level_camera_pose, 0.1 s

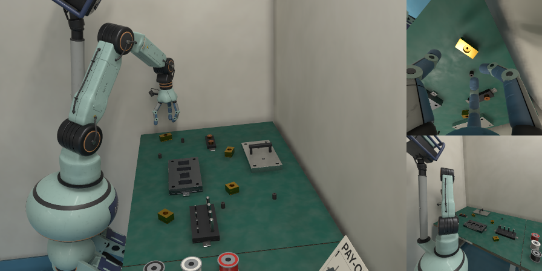R -210 712 1734, 0 100 -2, 87 1 49, 56, tips 0 -70 147, 16 10 147, -16 10 147. Base. Camera 817, -3 42 91, 100 7 0
R447678684500600498587501549056t500500500i500500500m500500500 B500500500

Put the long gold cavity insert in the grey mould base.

R448687684499600499590501543056t500501500
